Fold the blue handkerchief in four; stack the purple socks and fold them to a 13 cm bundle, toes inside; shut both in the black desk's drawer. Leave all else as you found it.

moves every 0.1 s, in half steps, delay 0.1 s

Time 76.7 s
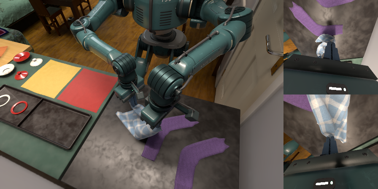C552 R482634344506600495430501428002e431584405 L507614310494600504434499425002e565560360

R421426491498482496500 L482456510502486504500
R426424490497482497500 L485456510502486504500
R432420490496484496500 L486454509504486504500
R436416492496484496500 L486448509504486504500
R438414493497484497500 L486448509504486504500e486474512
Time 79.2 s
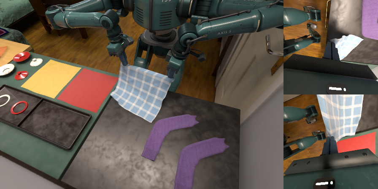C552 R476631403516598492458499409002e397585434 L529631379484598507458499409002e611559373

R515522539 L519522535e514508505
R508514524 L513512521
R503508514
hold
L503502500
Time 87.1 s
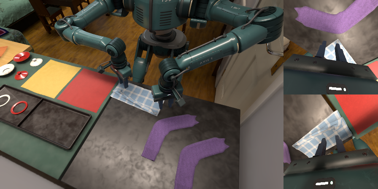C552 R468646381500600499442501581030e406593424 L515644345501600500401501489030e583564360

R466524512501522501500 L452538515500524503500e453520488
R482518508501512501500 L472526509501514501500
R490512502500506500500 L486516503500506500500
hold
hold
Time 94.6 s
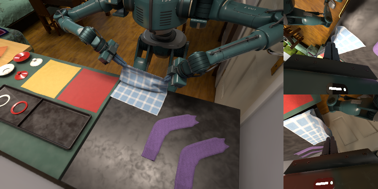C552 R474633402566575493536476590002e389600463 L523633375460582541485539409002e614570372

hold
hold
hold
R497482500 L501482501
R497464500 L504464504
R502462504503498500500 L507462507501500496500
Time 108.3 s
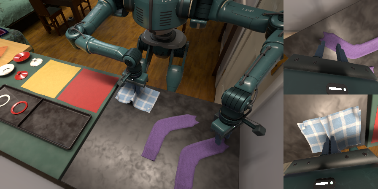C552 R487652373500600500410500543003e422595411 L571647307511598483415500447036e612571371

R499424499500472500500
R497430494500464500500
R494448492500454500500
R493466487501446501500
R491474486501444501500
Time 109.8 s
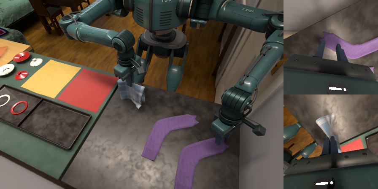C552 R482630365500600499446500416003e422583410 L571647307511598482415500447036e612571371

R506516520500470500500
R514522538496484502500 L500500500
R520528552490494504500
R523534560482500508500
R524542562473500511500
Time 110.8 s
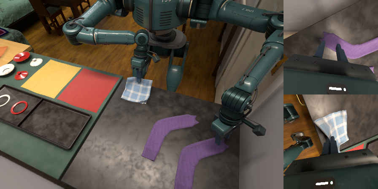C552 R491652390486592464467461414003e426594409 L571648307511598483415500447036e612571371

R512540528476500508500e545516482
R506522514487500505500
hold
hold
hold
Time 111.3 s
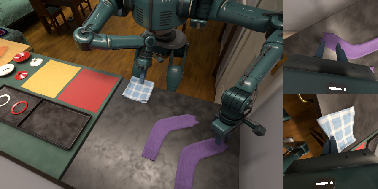C552 R493659394481585451469448421003e431596406 L571648307511598483415500447036e612571371

R503500506499500501500e508494494 L499520501
R505500513e517488491 L500540503e500528497
R506500514e517488491 L500550503
R506500514500500500531e515488493 L500548503
R503498511e510492496 L497536503
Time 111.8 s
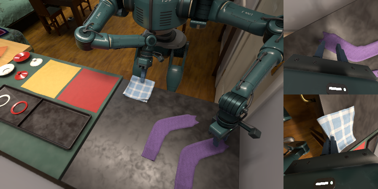C552 R494659397481585450470447421003e435594405 L571656308511598483415500447036e611576369

R502496507e506494497 L499522501
R502498504e501500499 L500510500
R503496506501500499500 L501506501500500500490
R506482511511500494500 L501506501500500500490
R508468518521500492500 L501506501500500500490
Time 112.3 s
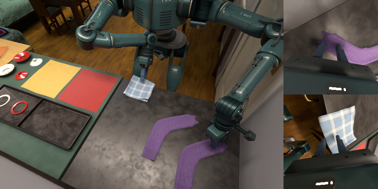C552 R495657399482586452469448420034e434593405 L571660308511598482415500447030e611576369

R502458521528502491500 L501506501501500499490
R493452521529504489500 L501506501501500499490
R469450512524512487500 L501506501500500500492
R445450503517524488500 L501506501501500501492
R432458499515528490500
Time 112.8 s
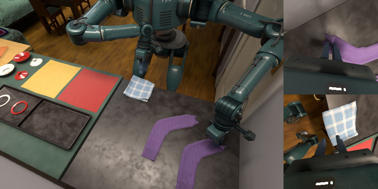C552 R491645404489596474458472414034e420587411 L571660308511598482415500447005e611577369

R426470496515528490500 L501506501501500499495
R425478495515530490500
R426480496515528490500
R428480495517528491500
R431482495515528490500
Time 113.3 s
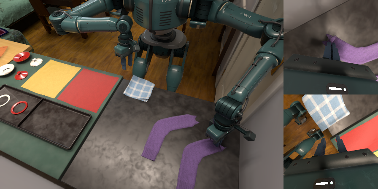C552 R471637403495599490434489426034e400585430 L571660308511598482415500447004e611577369

R445486497513522493500
R460490498508514494500
R477494498506508497500
R489498497503506500500
R494498497
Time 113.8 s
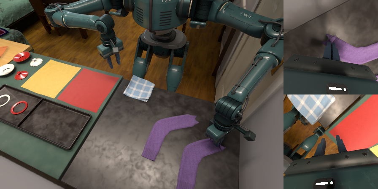C552 R459634403500600500423500437034e394584440 L571660308511598482415500447004e611577369

hold
hold
hold
L491476489500506500500
L480444478500512500500
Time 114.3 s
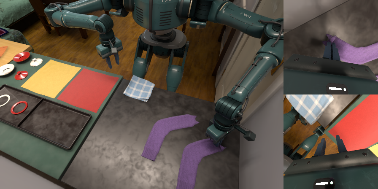C552 R459633403500600500422500437034e394584440 L570658307511598482414500448004e611576369

L471420470500516500500
L467408465500518500500
L465404464500518500500
L461408466500518500500e463462487
L457412467500520500500
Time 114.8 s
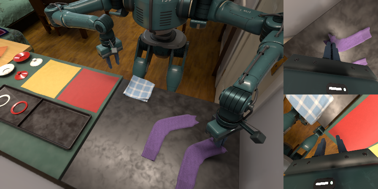C552 R459633403500600500422500437034e394584440 L561633298507598481407499463004e604568366

L454414470500524497500
L448420473499528499500
L443424473500532500500
L439426475500536500500
L434430479500536500500
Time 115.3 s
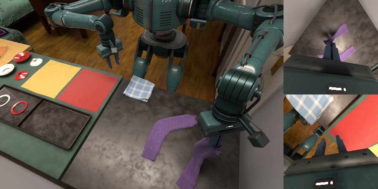C552 R459633403500600500422500437034e394584440 L546611291502598480400500491004e589561362

L432432482500536500500
L430434483500536500500e419474495
L429444488499536499500
L426456496499536499500
L422472509500536500500
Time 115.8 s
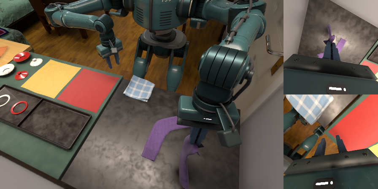C552 R459633403500600500422500437034e394584440 L526594287495598480403500525004e567556361

L420484520500534500500
L417492526499534501500
L417498529499534501500
L417500532500534500500
L424504533500532500500
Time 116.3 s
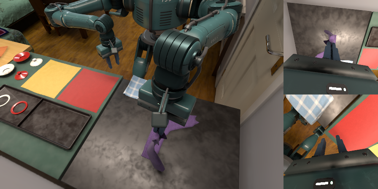C552 R459633403500600500422500437034e394584440 L503592295488598483417500555004e554557363

L457520534500520500500e510498498
L494538538500508500500e559496490
L515544545
L520542555503498500500
L524546559503488497500
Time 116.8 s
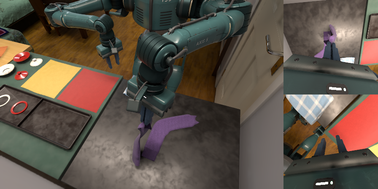C552 R459633403500600500422500437034e394584440 L500601307487598484422500562004e566557361

L527554559503478497500
L530558556503470497500e547498503
L531556552503466494500e537498505
L532552545503466494500
L531550537501466496500
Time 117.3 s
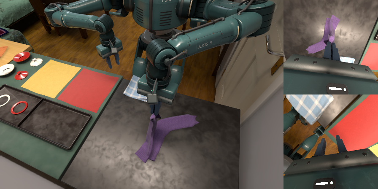C552 R459633403500600500422500437034e394584440 L509616321496598483408503538004e579558361

L533548532501464496500
L533546532501464496500
L536548529500464494500
L539548526500464494500e513504501
L542548523500464494500
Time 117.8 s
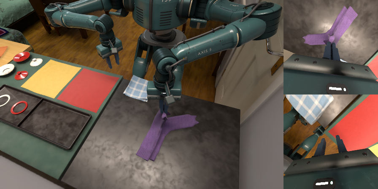C552 R459633403500600500422500437034e394584440 L518630330507598483400508505004e585560361

L543548519498464496500
L544550517500464494500
L546550519498464493500
L551554516498464493500
L557558513498466493500
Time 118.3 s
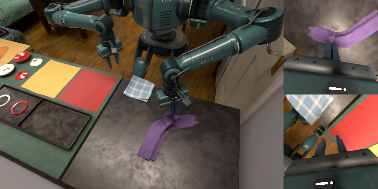C552 R459633403500600500422500437034e394584440 L532644334518597486405513471004e589565361

L555556509500474494500e520518502
L550550506500482494500
L540538502501490496500
L531528502
L517516500e514516502
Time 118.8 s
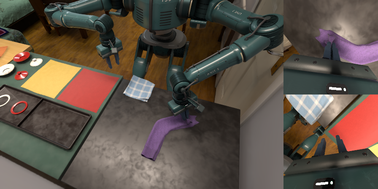C552 R459633403500600500422500437034e394584440 L544656336524596489411517457004e595570362

L506504500499500499500
hold
hold
L500498500500500500523
L500496500
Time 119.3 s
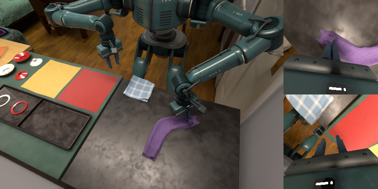C552 R459633403500600500422500437034e394584440 L545657336524596489412517457010e596571362

L500494500
L500488500
L500466500499500504500
L496446499499500507524
L469444489503498514500
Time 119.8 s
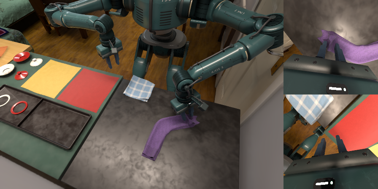C552 R459633403500600500422500437034e394584440 L544649336522597488411514457035e599568364

L437454479509496520500
L416476472512496522500
L413500472512496522500
L432518479509496517500e453518483
L457526487506496511500e469514489
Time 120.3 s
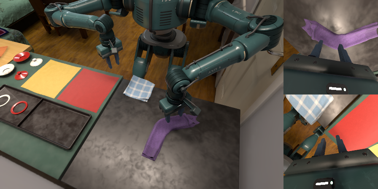C552 R459633403500600500422500437034e394584440 L525645330504600498411502454051e588570360

L476522491504498507500
L489512495502500504500
L496506499
hold
hold
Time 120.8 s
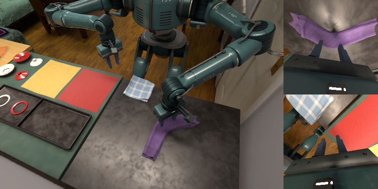C552 R459633403500600500422500437034e394584440 L521648328500600500412500453051e586572359

L497520500
L496540502
L497548503
L497546503
L499536501
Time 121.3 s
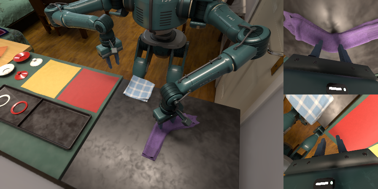C552 R459633403500600500422500437034e394584440 L520658329500600500411500453051e584577358

L500522500
L500510500
L500510500500500500490
L500510500500500500490
L501510501500500500490
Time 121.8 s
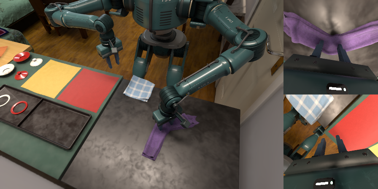C552 R459633403500600500422500437034e394584440 L520660329500600500412500453041e583578358

L501510501500500500490
L501510501501500499490
L501510501503500500490
L501510501501500501490
L504510501500500500490
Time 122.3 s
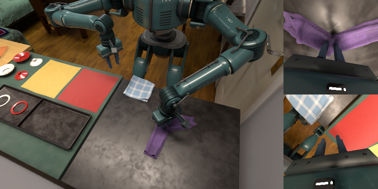C552 R459633403500600500422500437034e394584440 L520660329499600500412499453021e584578358

L504510501501500499490
L501510501501500499493
L501510501500500500494
hold
hold
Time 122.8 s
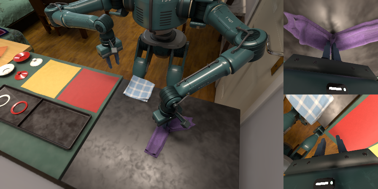C552 R459633403500600500422500437034e394584440 L520660329499600499412499453007e584578358

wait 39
L489484500e486486498
L473458499
L459430494
L453416494
L455414495
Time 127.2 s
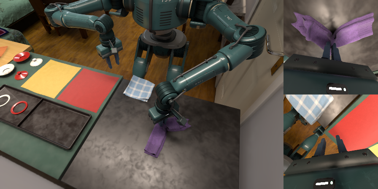C552 R459633403500600500422500437034e394584440 L513649328500600500412499453007e578572358

L457420495
L462426497e462464502
L472438501
L499470510
L527504521
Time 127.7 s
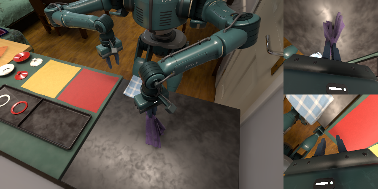C552 R459633403500600500422500437034e394584440 L503629328500600500412500453007e572564359

L547520526499500504500
L554526530496500507500
L559538531495500509500
L559548531495500511500
L554558530495500514500e578522522
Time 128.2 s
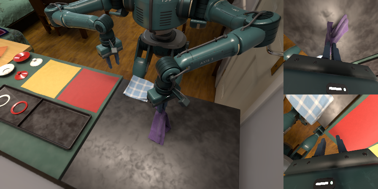C552 R459633403500600500422500437034e394584440 L518637335494600496412493453007e593567362

L550562529492500514500
L546564527492500514500
L543564524495500514500
L534556519495500511500
L523540514495500509500
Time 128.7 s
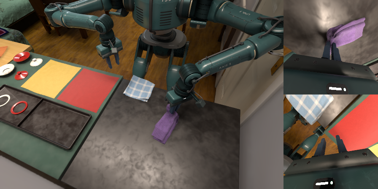C552 R459633403500600500422500437034e394584440 L531654343480598490414478454007e610576369

L513520507497500506500
L504506501
hold
hold
L500498500500500500523
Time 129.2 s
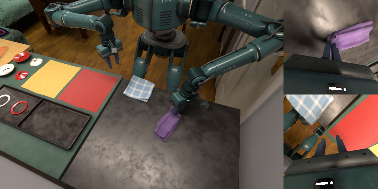C552 R459633403500600500422500437034e394584440 L533658344477597488415474455007e613577370

L500494500
L500492500
L503488500501500499500
L513470504503500494500
L516456504504498490534
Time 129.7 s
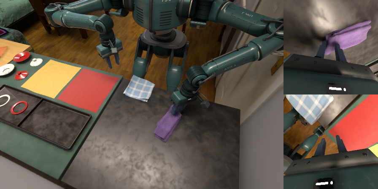C552 R459633403500600500422500437034e394584440 L534654344479597489414476454030e614576371

L497466486510480487500e470476482
L474484464514460486500e433476461
L459494450515452484500e415480455
L454496450514454486500
L461498460510462487500
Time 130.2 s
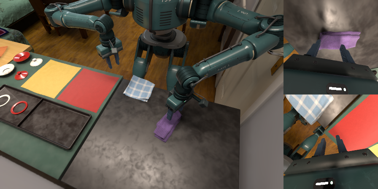C552 R459633403500600500422500437034e394584440 L527648335495600496433494426064e597571363

L472500471507472490500
L484500482504484496500
L490500490501492499500
hold
L499500499
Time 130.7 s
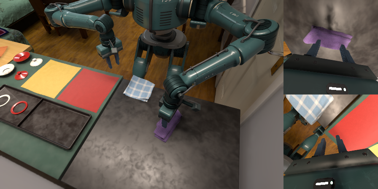C552 R459633403500600500422500437034e394584440 L522648330500600500444500417064e588571360

L500500500500500500500
hold
L500504500
L500520506500502500500
L500536511500506500500
L502544513
L502544513
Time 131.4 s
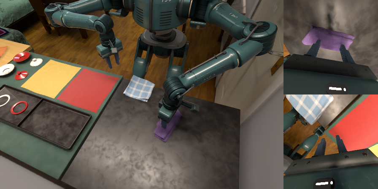C552 R459633403500600500422500437034e394584440 L523654332500600500442500418064e588574359

L502534507
L500524503
hold
L501514501501500499490
L501514501501500499490
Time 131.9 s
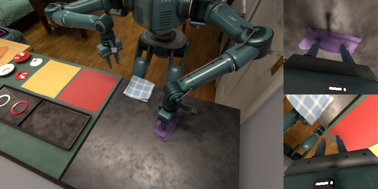C552 R459633403500600500422500437034e394584440 L523659333500600500442500418064e587576359

L501514501500500500490
L503514500500500500490
L503514500500500500490
L503514500500500500490
L504514501501500499490
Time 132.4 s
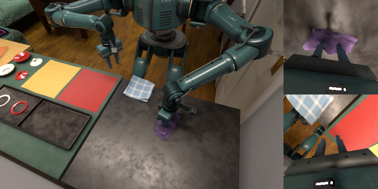C552 R459633403500600500422500437034e394584440 L522659333500600499442499418038e587576359

L503514500501500499490
L503514500500500500490
L504514501500500500490
L504514501501500499490
L503514500501500499490
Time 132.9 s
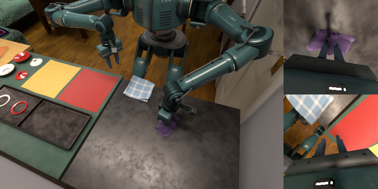C552 R459633403500600500422500437034e394584440 L523659333500600499442499418018e588576359

L503514500501500499491
L503514500500500500493
L503514500500500500494
L503514500501500499494
L503514500501500499494
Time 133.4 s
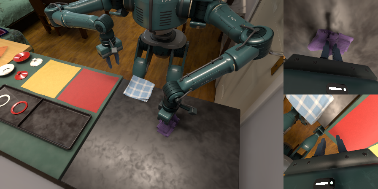C552 R459633403500600500422500437034e394584440 L522659333500600499442499418012e587577359

hold
hold
R509506481494498506503 L501494499500510500500e497488500
R520514464489496512500 L500474497500520500500
R529518450483494517500e535492443 L497454497500528500500
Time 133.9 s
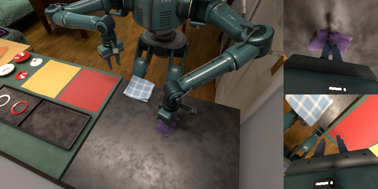C552 R461635399496600496423494436037e396584435 L522656333500600500436499423012e588574359

R533518443479492522500e547490434 L497438497501534499500
R535518440476490522500 L496436496501536499500
R537520438476492522500 L496444493500536500500
R537520438476492522500 L496452493500536500500
R535518440478490523500 L494462494500534500500
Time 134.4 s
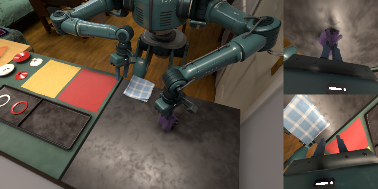C552 R470640382476594474433465435037e412584417 L521641332500600500415500448012e589568360

R535518440478492523500 L493470493500534500500
R534518444478492520500 L493478490500536500500
R527514457483492515500 L491484492500536500500
R518508470488496510500 L493488493500536500500
R509504481493498507500 L491488492500536500500e490492499
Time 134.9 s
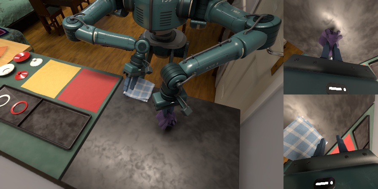C552 R478644368463582457445443438037e426584407 L519634330500600500402500479012e587568360

R507504490496498504500 L491488492500536500500
L491488492499536499500
L493490493500536500500
R500500500 L493488490500536500500
L493488490500536500500
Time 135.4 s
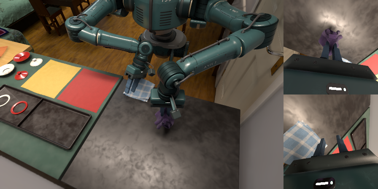C552 R479645367461581455447441439037e428584406 L517631327500600500401500513012e584567360

L493488493500536500500
L493488493500534500500
L491488492499534499500
L491488492499536499500e489492500
L493488493500536500500e487492499
